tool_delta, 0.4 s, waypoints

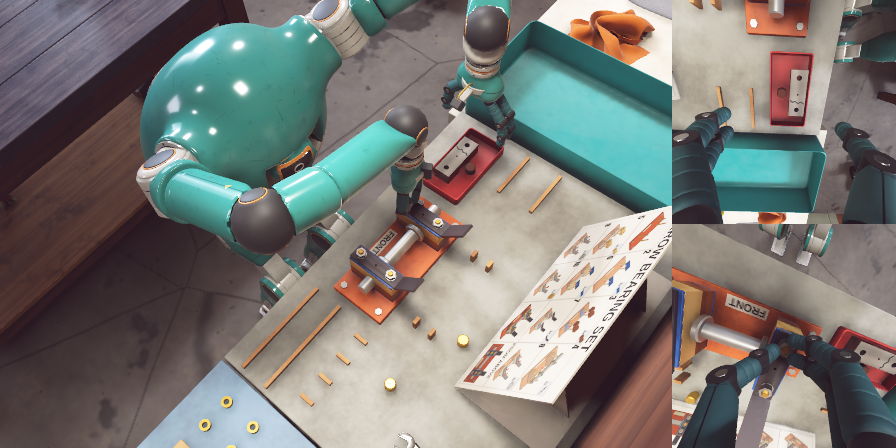R 21 1108 677, 0 100 1, 29 -1 96, 7, tips 0 -13 145, 12 12 146, -12 10 146. L 158 1034 805, 0 100 1, -74 -1 67, 115, tips 0 66 145, 12 -65 147, -12 -65 147. Base. Camera 1209, -9 86 49, 99 11 0

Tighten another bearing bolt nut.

R501502496500500494504t500497500i500503500m500502500 L500500500500500500501t500500500i500500500m500500500 B500500500
